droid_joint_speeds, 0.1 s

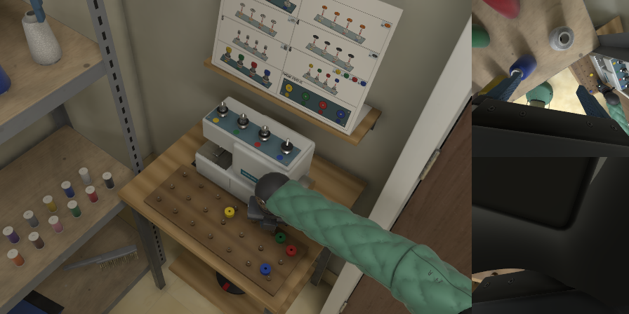R joints 95 69 -118 103 77 -60 51, 741 -519 725, 17 -4 -98, -22 -97 0, 17. L joints 120 14 -104 64 -62 97 -132, 902 -9 1260, 0 0 -100, 0 -100 0, 110. Torso joints 585. Camera 178 -373 1715, 63 -6 -78, -7 -100 2

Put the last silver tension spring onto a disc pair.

[0.07, 0.04, 0.05, 0.05, 0.04, -0.11, -0.03, 0.91, 0.00, 0.00, 0.00, 0.00, 0.00, 0.00, 0.00, 0.00, 0.001]
